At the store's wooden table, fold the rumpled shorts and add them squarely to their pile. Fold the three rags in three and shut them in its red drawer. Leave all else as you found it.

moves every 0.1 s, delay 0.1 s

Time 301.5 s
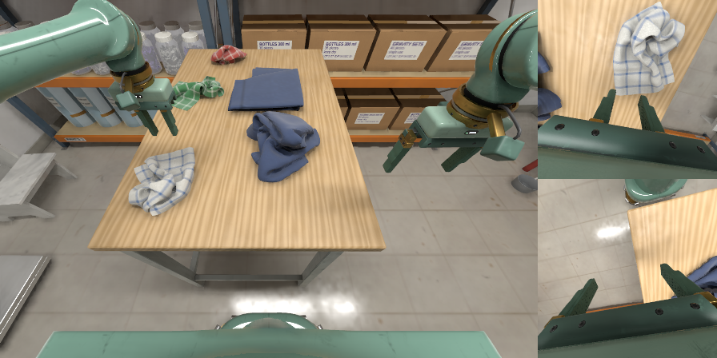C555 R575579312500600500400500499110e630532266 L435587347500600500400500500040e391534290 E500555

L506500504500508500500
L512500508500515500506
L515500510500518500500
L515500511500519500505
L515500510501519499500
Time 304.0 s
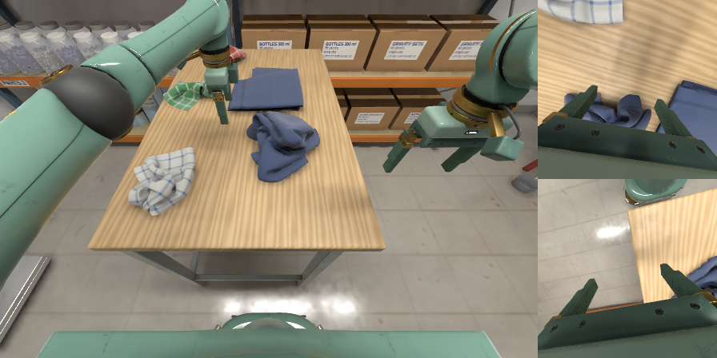C555 R575580312500600500400500499110e629532266 L471588373500600499500501600100e443539307 E500555

hold
hold
B503500500
B507500500
B512500501
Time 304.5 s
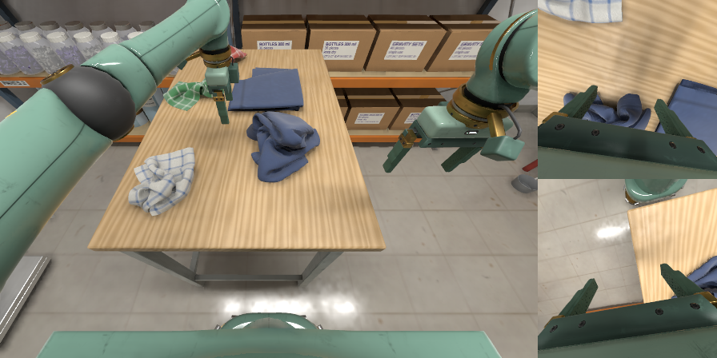C555 R575579313500600500400500499110e630532266 L471588374500600500499500600100e443539307 E500555

B515500501
B517500501
B518500501
B516500500
B513500500
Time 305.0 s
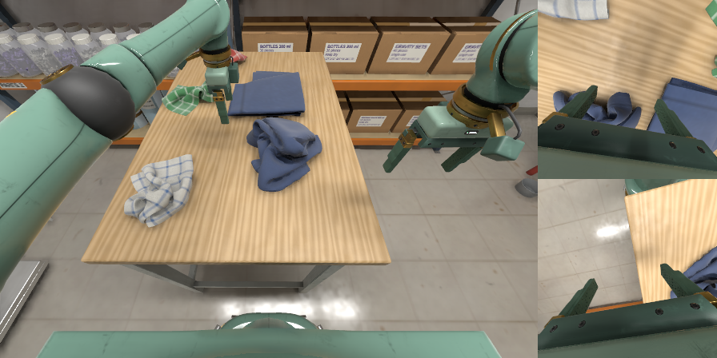C555 R575580312500600500400500499110e630532266 L471589373500600500499500600100e443539308 E500555

B510500501
hold
hold
hold
hold
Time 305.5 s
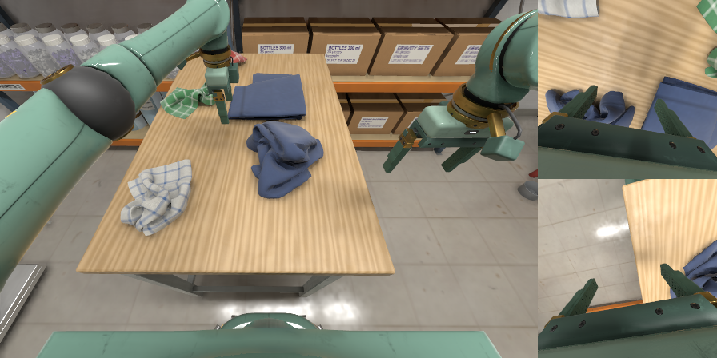C555 R575580312500600500400500499110e630532265 L471589373500600500499500600100e443539307 E500555

hold
hold
hold
L512516495500500493478
L524532492500500486460
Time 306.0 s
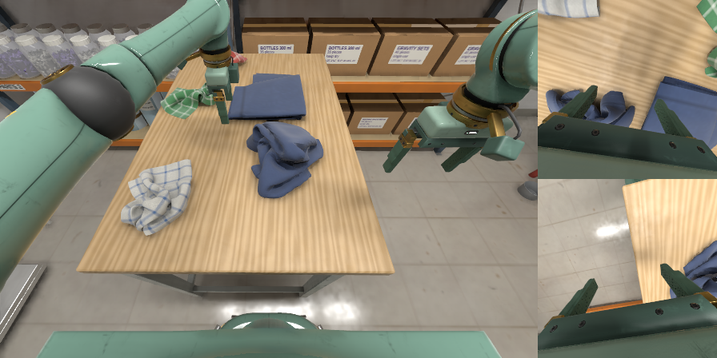C555 R575579313500600500400500499110e630532266 L471589373502600500499500600100e441541307 E500555

L527538491500501483461
L526536491501501483500
L519528494501500489500
L509520498
L505516499
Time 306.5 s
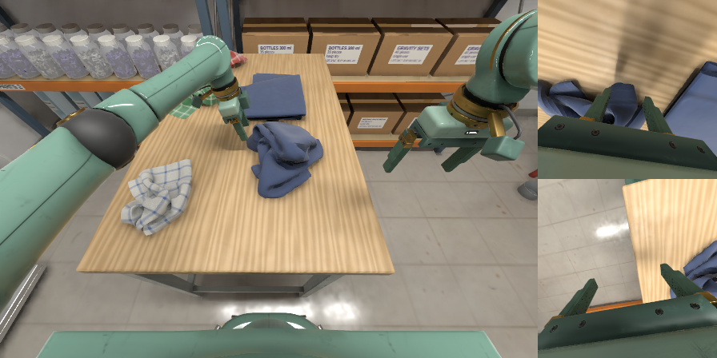C555 R575579312500600500400500499110e630532266 L484607370526597500500500600056e437554305 E500555

L505515499
L504516499
L504515499
L503509499
hold
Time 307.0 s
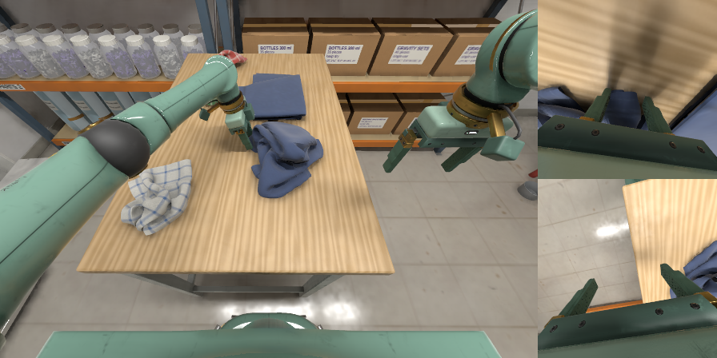C555 R575579312500600500400500499110e630532266 L486616370526597500500500600056e441557304 E500555

hold
hold
hold
L500502500500500500491
hold
hold
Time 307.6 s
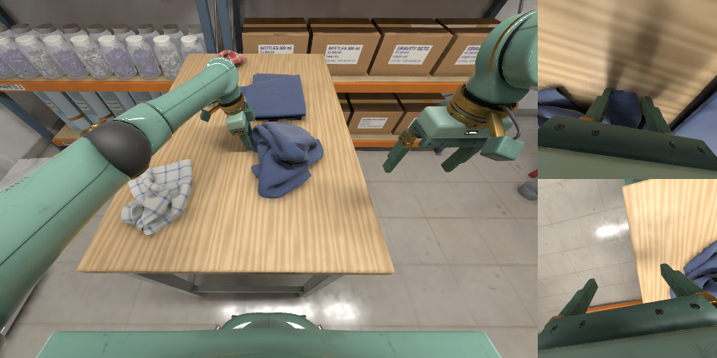C555 R575580313500600500400500499110e630532266 L486616370526597500500499600047e441557304 E500555

hold
L501502499500500500492
hold
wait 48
L500502499499500500490
hold
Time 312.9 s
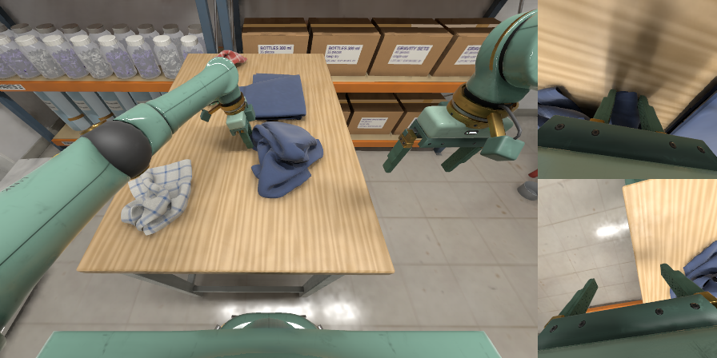C555 R575579313500600500400500499110e630532266 L486616370526597500500500600039e441557304 E500555

L500502499500500500500
hold
hold
hold
L500501499500500500492
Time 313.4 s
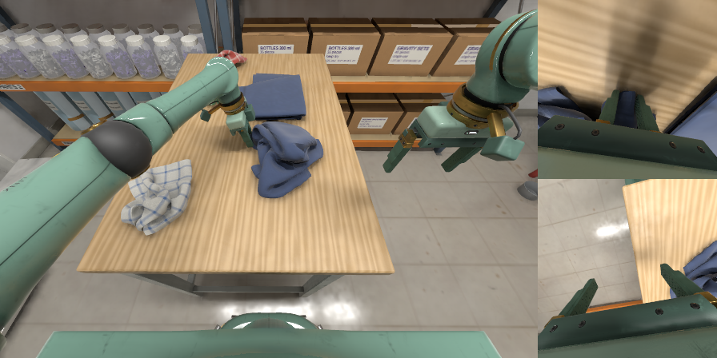C555 R575579312500600500400500499110e630532266 L486616370526597500500500600029e441557304 E500555

hold
hold
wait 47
L500501500500500500490
hold
hold
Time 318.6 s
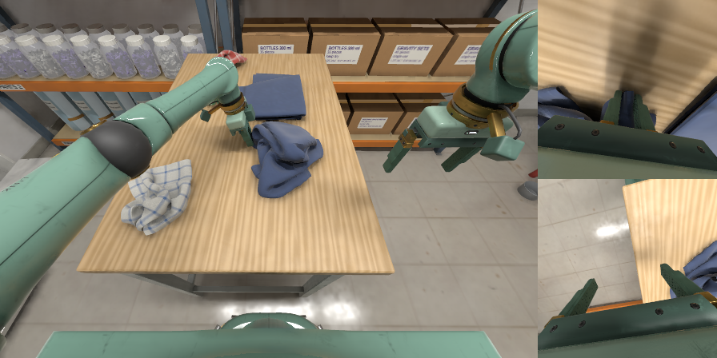C555 R575579313500600500400500499110e630532266 L486615370526596500500500600012e441557304 E500555

hold
L499501499500500501494
L499501499500500501494
hold
hold
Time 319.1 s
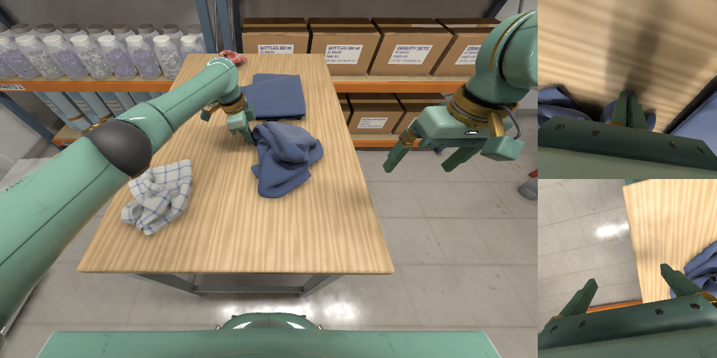C555 R575579312500600500400500499110e630532266 L486615370526597500500500600006e441557304 E500555

hold
L499502499500500500490
hold
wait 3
L496485498
L492469496
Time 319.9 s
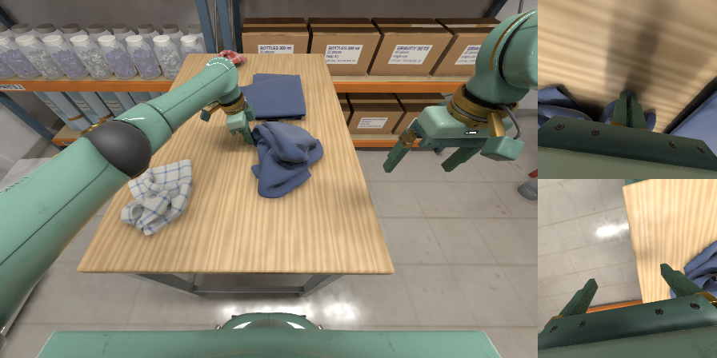C555 R575579313500600500400500499110e630532266 L486615370526596500500500600005e441557304 E500555

L490461494
L491460493500499500500e478483502
L491460490499495500500e475482501
L491461487499490500500
L491462484499487500500
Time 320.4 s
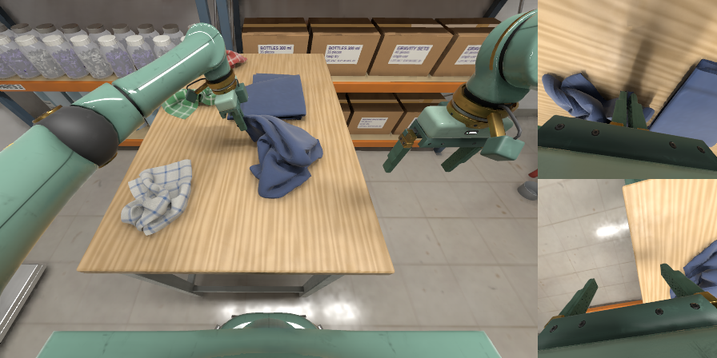C555 R575579312500600500400500499110e630532266 L481594365526597502495499600005e425549304 E500555

L491463483499487500500
L492463483499487500500
L492462484499487499500
L491462484499487499500
L491462484500487500500
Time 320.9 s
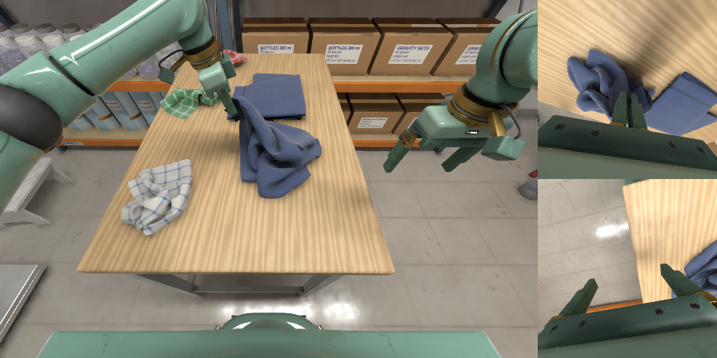C555 R575579312500600500400500499110e630532266 L477577357525597508473500596005e414541303 E500555

L491462484500487500500
L491462483499487500500
L491462483499487500500
L491462483499487500500
L491462483500486500500
